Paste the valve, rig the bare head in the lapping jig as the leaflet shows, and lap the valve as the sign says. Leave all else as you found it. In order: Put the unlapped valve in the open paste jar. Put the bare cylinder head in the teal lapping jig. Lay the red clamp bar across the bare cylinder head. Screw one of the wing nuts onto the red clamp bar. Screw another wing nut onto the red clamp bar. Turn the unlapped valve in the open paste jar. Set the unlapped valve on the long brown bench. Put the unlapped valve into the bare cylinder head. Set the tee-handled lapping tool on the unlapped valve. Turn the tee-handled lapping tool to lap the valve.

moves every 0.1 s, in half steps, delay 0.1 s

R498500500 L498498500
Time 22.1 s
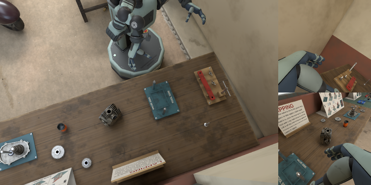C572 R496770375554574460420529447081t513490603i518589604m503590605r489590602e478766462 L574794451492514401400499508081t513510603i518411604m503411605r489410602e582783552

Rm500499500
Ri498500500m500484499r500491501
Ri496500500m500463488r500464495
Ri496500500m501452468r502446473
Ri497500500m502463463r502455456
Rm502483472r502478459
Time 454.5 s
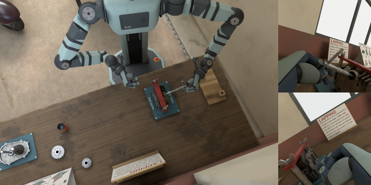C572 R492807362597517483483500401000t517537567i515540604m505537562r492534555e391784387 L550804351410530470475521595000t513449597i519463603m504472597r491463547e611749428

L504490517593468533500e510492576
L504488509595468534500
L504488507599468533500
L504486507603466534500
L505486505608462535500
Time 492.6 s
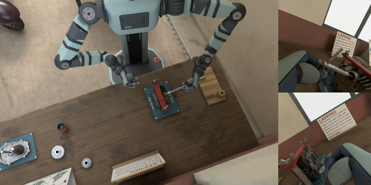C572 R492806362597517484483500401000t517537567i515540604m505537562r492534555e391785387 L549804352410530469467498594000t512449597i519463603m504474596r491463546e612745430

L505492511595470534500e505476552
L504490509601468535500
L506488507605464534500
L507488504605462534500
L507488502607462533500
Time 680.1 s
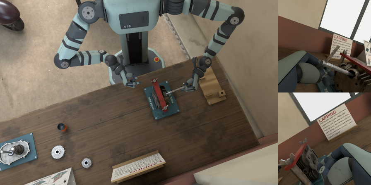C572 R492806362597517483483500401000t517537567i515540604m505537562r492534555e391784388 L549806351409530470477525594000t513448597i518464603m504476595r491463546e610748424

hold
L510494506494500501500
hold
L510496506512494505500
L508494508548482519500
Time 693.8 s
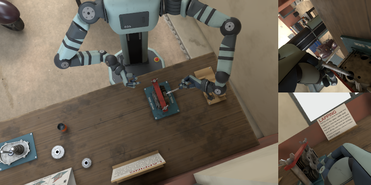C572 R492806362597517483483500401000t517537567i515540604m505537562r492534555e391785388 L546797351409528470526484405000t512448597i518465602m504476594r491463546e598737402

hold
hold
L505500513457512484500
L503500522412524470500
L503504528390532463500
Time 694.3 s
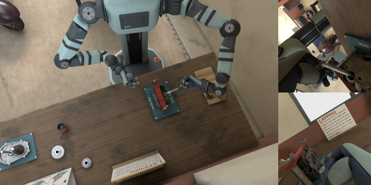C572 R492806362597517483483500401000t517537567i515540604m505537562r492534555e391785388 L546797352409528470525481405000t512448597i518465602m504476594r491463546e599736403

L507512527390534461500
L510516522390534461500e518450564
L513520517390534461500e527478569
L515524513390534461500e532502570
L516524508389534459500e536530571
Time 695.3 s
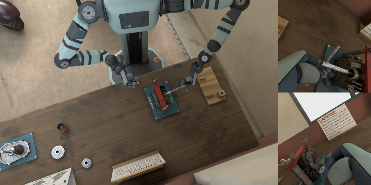C572 R492806363597517484483500401000t517537567i515540604m505537562r492534555e391784388 L547804356408528472460431561000t512448597i518465602m504476594r491463546e612734435

L519512485404524468500
L517506485402526469500
L515500486395530468500
L511494493420522476500
L505490505492500502500
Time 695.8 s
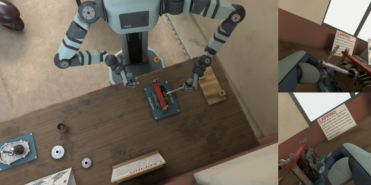C572 R492806362597517483483500401000t517537567i515540604m505537562r492534555e391784388 L549806351409530471474516595000t512448597i518465602m504476594r491463546e610748424

L501490514559478522500
L500490518588470532500
Re501498498 L500490516593470533500e515460579
L499490513597470536500
L500490508602466537500
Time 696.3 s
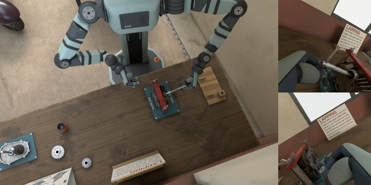C572 R492806363597517483483500401000t517537567i515540604m505537562r492534555e391785388 L548805353409529470463475589000t512448597i518465603m504476594r491463546e613742434

L501488506605466534500
L503486503605464534500
L504486501607464533500
L506486501610462535500
L508488498614462536500
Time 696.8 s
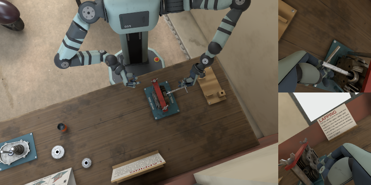C572 R492806362597517483483500401000t517537567i515540604m505537562r492534555e391784388 L547802355409528471466408520000t512448597i518465602m504476594r491463546e608723426

L509490496614462538500
L511492493614462536500
L511494493614462536500
L513496493614462536500
L513496493614462536500
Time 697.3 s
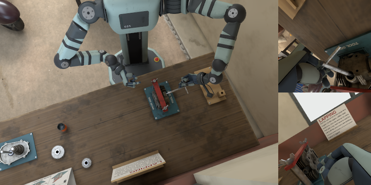C572 R492806362597517483483500401000t517537567i515540604m505537562r492534555e391784388 L546798353409528470507440420000t512448597i518465602m504476594r491463546e599727405

L510496500574474523500
L505498513491500496500
L502500524421522474500
L503506528394532464500
L508514525390534463500
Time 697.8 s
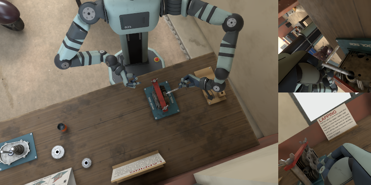C572 R492806362597517483483500401000t517537567i515540604m505537562r492534555e391785388 L545797353409528470511445417000t512448597i518465602m504476594r491463546e600724408

L511518520390534461500e523462567
L514522515390534461500e530488573
L515524513388534462500e535516574
L516524508390532461500e539542575
L517524502392530463500e541568574
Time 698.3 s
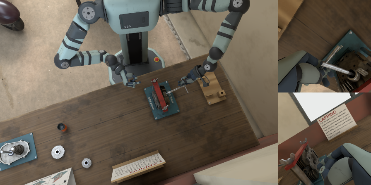C572 R492806363597517484483500401000t517537567i515540604m505537562r492534555e391785388 L546801356408527471473404494000t512448597i518465602m504476594r491463547e605721422

L518524498394530464500e536588571
L517520494397530466500e525594558
L518518489397528466500
L519514487401526467500
L519510485404526468500
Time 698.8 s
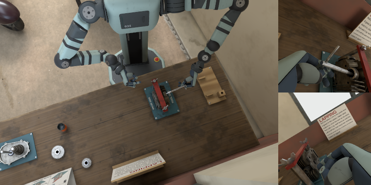C572 R493806363597517484483500401000t517537567i515540604m505537562r492534555e391784388 L548805355408528472461452579000t512448597i518465602m504476594r491463546e613739436

L517504485400528469500
L514496488395530468500
L509494496418522477500
L506494501459510492500
L505494505487502499500
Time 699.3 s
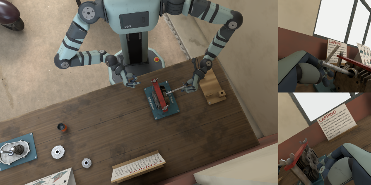C572 R492806362597517483483500401000t517537567i515540604m505537562r492534555e391784388 L549806350409530470482536592000t512448597i518465603m504476594r491463546e609752420

hold
L507496504
hold
L507494504526492512500
L505492513563480523500
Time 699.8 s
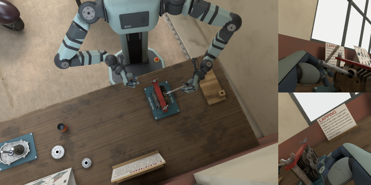C572 R492806362597517483483500401000t517537567i515540604m505537562r492534555e391785388 L549806351410530470483540590000t512448597i518465603m504476594r491463546e608753419

L504490517588470532500
Re500498498 L502490518593468533500e520452590
L501492514593470535500e511462571
L501492512597470536500e502458533
L502490508603468534500e490436484
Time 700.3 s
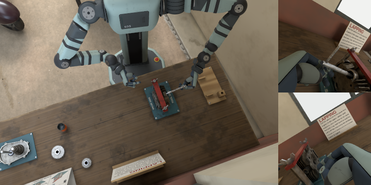C572 R492806363597517483483500401000t517537567i515540604m505537562r492534555e391784388 L548804354409528470461459583000t512448597i518465603m504476594r491463546e613739437

L503488505607466533500
L505486503607464533500
L507486502610462535500
L506488501612462536500
L510488498614462536500
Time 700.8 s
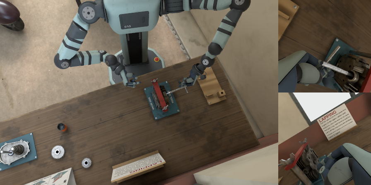C572 R492806362597517483483500401000t517537567i515540604m505537562r492534555e391785388 L547801355408528471468406511000t512448597i518465603m504476594r491463546e607722425

L511490495614462536500
L511494493614462536500
L513496493614462536500
L513496493614462536500
L511496493610464535500
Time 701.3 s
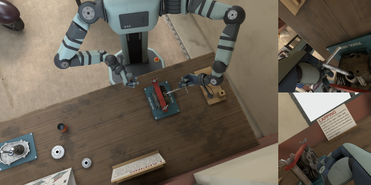C572 R492806362597517483483500401000t517537567i515540604m505537562r492534555e391785388 L546798353409528470507439421000t512448597i518465602m504476594r491463547e599725406

L509496504543484514500
L505498519457510486500
L503502528404528468500
L505510530390534463500
L510516522390534461500e517446562
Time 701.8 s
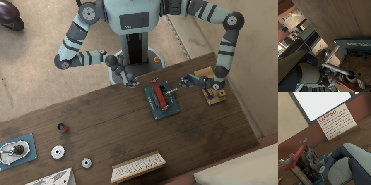C572 R492806362597517483483500401000t517537567i515540604m505537562r492534555e391785388 L545797353409528469512447416000t512448597i518465602m504476594r491463546e600727407

L513520519390534461500e525472568
L516522515390534461500e532498572
L517524510390532461500e537526575
L518524506390532461500e539554575
L519524502392532463500e540578577
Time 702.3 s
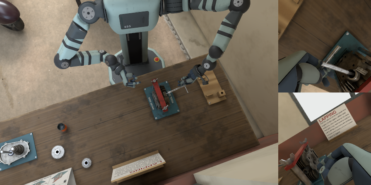C572 R492806362597516484483500401000t517537567i515540604m505537562r492534555e391784388 L546801356408527471471404502000t512448597i518465602m504476594r491463547e606722424

L520522497394530464500e532594570
L521520493397528466500e521588551
L520516489401526467500e509566512
L521512486406526468500
L521508486406526470500
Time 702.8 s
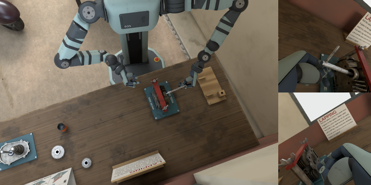C572 R492806363597517483483500401000t517537567i515540604m505537562r492534555e391784388 L548805354409529471461458582000t512448597i518465602m504476594r491463546e613740436

L519502487400528469500
L514494490405526472500
L511492501469506493500
L505490513544484518500
L502488518584470531500
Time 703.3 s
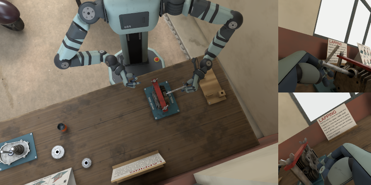C572 R492806362597517483483500401000t517537567i515540604m505537562r492534555e391785388 L549806351409530470479527594000t512448597i518465602m504476594r491463546e610750422

L502490518591468533500
L501492514595470534500e509462560
L502492510599468535500e498454519
L504488507604466536500e488430476
L503488505606464536500e473414443
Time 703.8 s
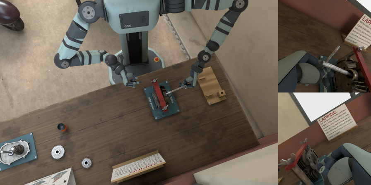C572 R492806363597517483483500401000t517537567i515540604m505537562r492534555e391784388 L548804354409528471460446574000t512448597i518465603m504476594r491463546e613738436

L505486503607464533500e464416429
L506486501611464534500e461436425
L508488498614462536500e460462423
L509490496614462536500e465490426
L511492495612462536500
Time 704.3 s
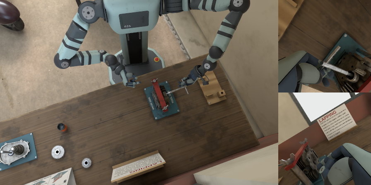C572 R492806363597516483483500401000t517537567i515540604m505537562r492534555e391784388 L546800355409528471476404484000t512448597i518465602m504476594r491463546e604720419

L513494493614462536500
L513496493614462536500
L513496493614462536500
L511496495594468530500
L506498509518492506500
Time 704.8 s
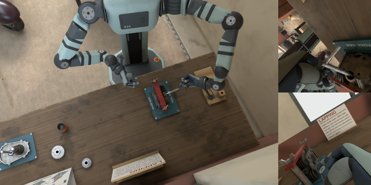C572 R492806362597517483483500401000t517537567i515540604m505537562r492534555e391785388 L546797352409528470521471407000t512448597i518465602m504476594r491463547e599735402

L503500522439516480500
L503504528397530466500
L507510527390534461500
L512516522390534461500
L515522517390534461500e527480569
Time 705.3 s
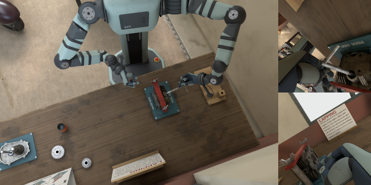C572 R492806362597516483483500401000t517537567i515540604m505537562r492534555e391785388 L545798355409528470500427432000t512448597i518465602m504476594r491463547e601722410

L516524515388534462500e535508576
L517524510388532462500e540534577
L519524503390532463500e542562578
L520524499394530462500e537586573
L519522495396528464500e529594567
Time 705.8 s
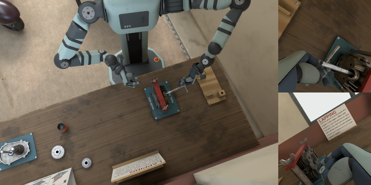C572 R492806363597516483483500401000t517537567i515540604m505537562r492534555e391784388 L546802356408527471465411528000t512448597i518465602m504476594r491463546e609726429

L519518493397528466500
L520516489401526467500
L521512486406526470500
L519506487406526470500
L517498487397528468500
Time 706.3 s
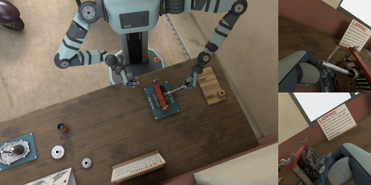C572 R492806363597517483483500401000t517537567i515540604m505537562r492534555e391784388 L548806353409529471465479591000t512448597i518465602m504476594r491463546e612742433

L512494491405526472500
L503496495443516485500
L496500499
L490500500494500501500
L485502499t506481486
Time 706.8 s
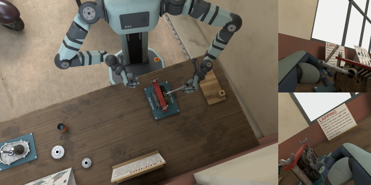C572 R493806362597517484483500401000t517537567i515540604m505537562r492534555e391784387 L549806350409530470483540590000t512448597i518465602m504476594r491463546e608753419

hold
hold
hold
hold
L501496504
L508494506
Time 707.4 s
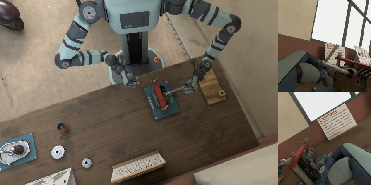C572 R493806363597517483483500401000t517537567i515540604m505537562r492534555e391784388 L548806350410529469482541590000t512448597i518465603m504476594r491464546e607754418

L512494507
L512494507507500504500
L509492510539488515500
L503490514572476525500
L502490518588470532500
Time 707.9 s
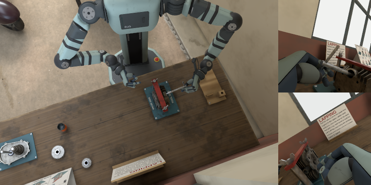C572 R492806362597517483483500401000t517537567i515540604m505537562r492534555e391784388 L549806351409530470479530593000t512448597i518465603m504476594r491463546e609750421

Re501498498 L500490516593470535500e517458586
L501492512595470534500t507480485
L500490510599468535500
L502490508605466534500
L503488505608466535500
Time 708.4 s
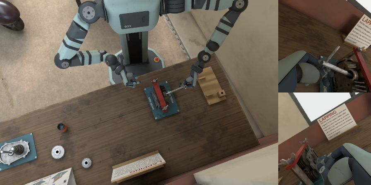C572 R492806363597517483483500401000t517537567i515540604m505537562r492534555e391784387 L548804354409528471460446574000t512448597i518465603m504476594r491463546e613738437

L505486503608464535500
L506486501610462535500
L508488498611462534500
L509490496614462536500
L511492495614462536500
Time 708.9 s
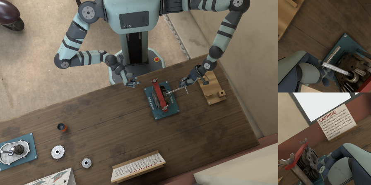C572 R492806363597517483483500401000t517537567i515540604m505537562r492534555e391784387 L546800355409528470476404485000t512448597i518465603m504476594r491463546e604720420

L511494493614462536500
L513496493614462536500
L513496493614462538500
L512496497594468530500
L506498509518492506500
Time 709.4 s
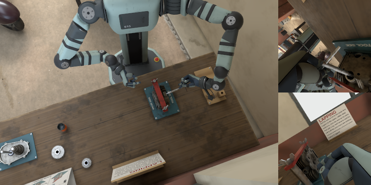C572 R492806362597517483483500401000t517537567i515540604m505537562r492534555e391784387 L546797352409528470518462409000t512448597i518465602m504476594r491463547e599731403

L503500522439518480500
L503504528397530466500
L507510527390534461500
L512516522388534462500e521454567
L515522519390534461500e528480571
